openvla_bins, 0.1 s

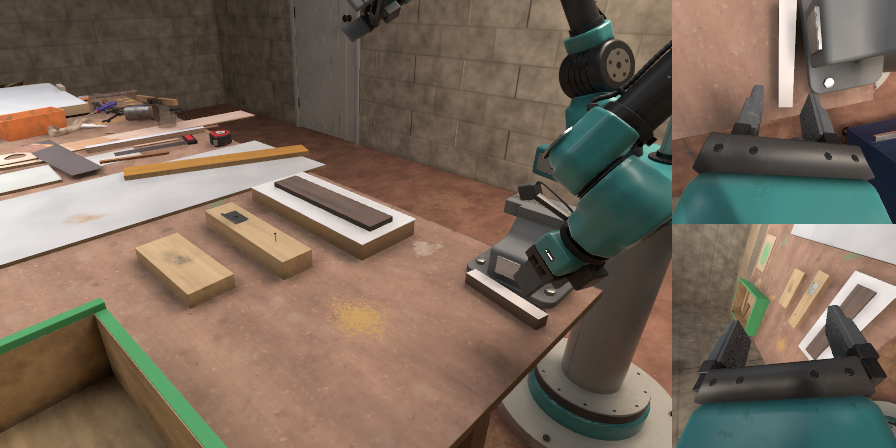R 37 -442 958, -79 59 -15, -5 19 98, 94. L 307 81 671, -19 56 80, 93 -16 34, 47. Camera 471, -1 -89 -46

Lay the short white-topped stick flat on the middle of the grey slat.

128 128 128 128 128 128 255 128 132 132 127 121 124 126
